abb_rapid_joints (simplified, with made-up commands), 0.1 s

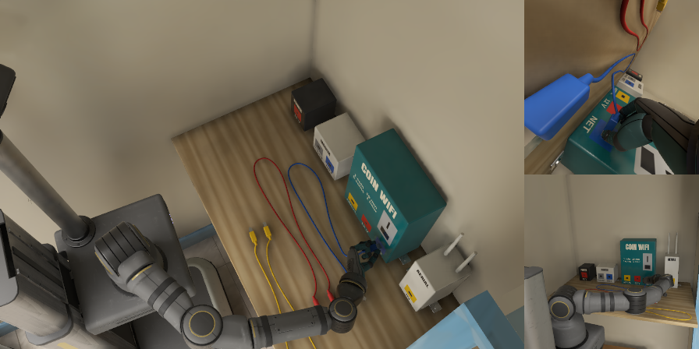R joints 72 93 84 63 -14 53 -165, 633 -199 887, 94 9 -33, -10 100 0, 0, tips 14 39 102, 13 62 106, 5 38 53. Torso joints 490. Base. Camera 251 -518 2254, 13 41 -90, 93 -37 -4
MoveAbsJ [72.0,92.6,84.1,62.5,-14.0,53.3,-164.5], v10, fine, tool0;
g_MoveTo 0.0;
Set_thumb [13.6,38.9,102.0];
Set_index [12.9,61.7,105.6];
Set_middle [5.2,38.2,52.5];
Set_torso [489.5];
Set_base [0.0,0.0,0.0];

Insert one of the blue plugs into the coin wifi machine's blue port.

MoveAbsJ [68.7,92.5,84.4,56.2,-13.7,59.4,-165.2], v300, fine, tool0;
Set_thumb [13.1,50.9,96.1];
Set_index [14.8,45.1,101.8];
Set_middle [5.2,38.2,52.4];
Set_base [0.1,0.0,0.0];
